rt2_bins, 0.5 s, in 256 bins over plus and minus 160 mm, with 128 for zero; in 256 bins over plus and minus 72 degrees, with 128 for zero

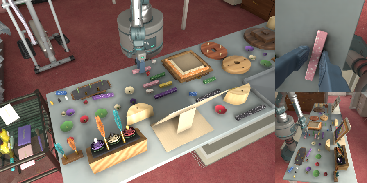R 415 -144 15, 1 0 -100, -100 -4 -1, 27. Base. Camera 1384 -395 860, -67 15 -73, 27 96 -5

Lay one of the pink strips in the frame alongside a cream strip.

0 129 132 139 128 128 125 220 128 128 128
